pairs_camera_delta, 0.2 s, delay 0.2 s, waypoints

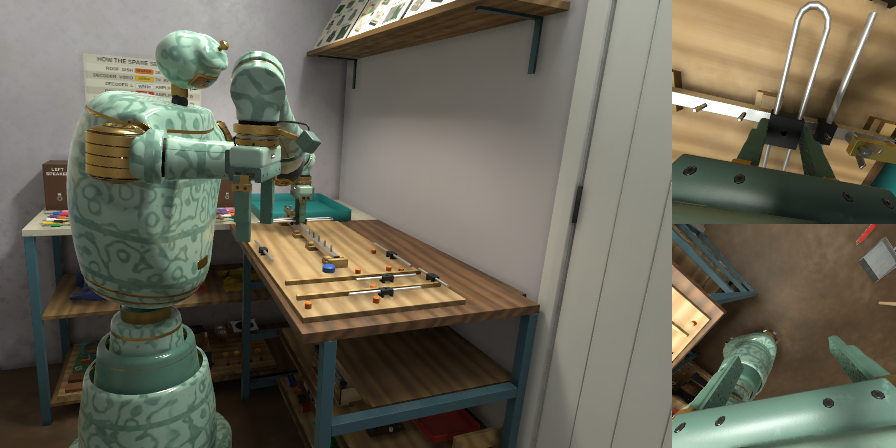R -124 0 710, -6 97 23, -13 22 -97, 110. L -130 -24 1651, -6 97 23, -37 -24 90, 39. Base. Camera 440, 6 -97 -23

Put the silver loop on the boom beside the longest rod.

R: position x=+0 y=+1 z=+0 rotation rx=+0.1 ry=+0.0 rz=+0.1 | L: position x=-1 y=+13 z=+3 rotation rx=+0.2 ry=+0.1 rz=-0.7 grip=-39 | base forward=+0 left=+0 turn_left=+0.0
